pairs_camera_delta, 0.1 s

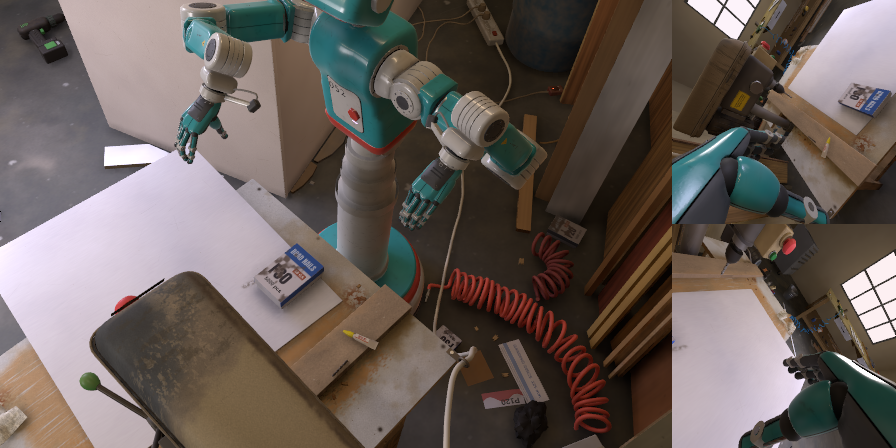R -220 -131 1054, -1 58 81, -71 57 -42, 63, tips 10 -8 81, 14 69 82, 3 70 83, -8 70 80, -19 69 68. L 131 -28 944, -1 56 83, 75 -54 38, 63, tips 10 8 81, 14 -69 82, 3 -70 83, -8 -70 80, -19 -69 68. Camera 1038, 1 -58 -81

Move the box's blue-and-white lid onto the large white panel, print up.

R: position x=+0 y=+0 z=+0 rotation rx=-0.1 ry=+0.0 rz=+0.0 | L: position x=-4 y=+29 z=+19 rotation rx=+3.0 ry=+4.1 rz=+7.0
